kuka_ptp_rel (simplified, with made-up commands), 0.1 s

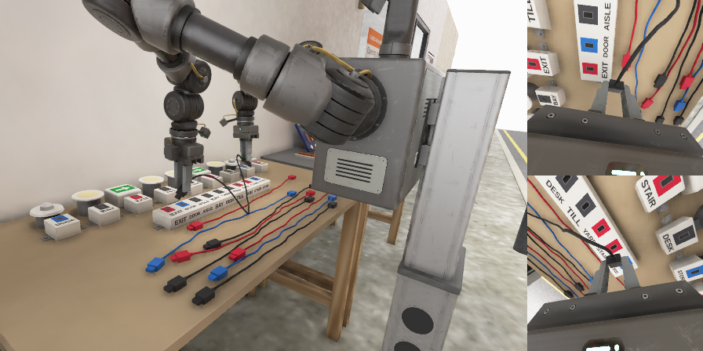R joints 113 13 -126 87 -60 32 93, 557 -152 130, -13 5 -99, 93 -35 -14, 23. L joints 118 30 -125 120 -60 9 78, 474 230 128, 4 -1 -100, -99 13 -5, 23. Torso joints 747. Base. Camera -130 756 400, 53 -80 -28, -82 -57 7

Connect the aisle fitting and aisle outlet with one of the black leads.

R: PTP_REL {A1 -1.11, A2 0.42, A3 1.15, A4 -1.63, A5 2.35, A6 -0.05, A7 -2.02}
R: GRIP(0.3)
L: PTP_REL {A1 -1.08, A2 1.47, A3 1.00, A4 -1.43, A5 2.01, A6 1.21, A7 -1.09}
L: GRIP(0.1)
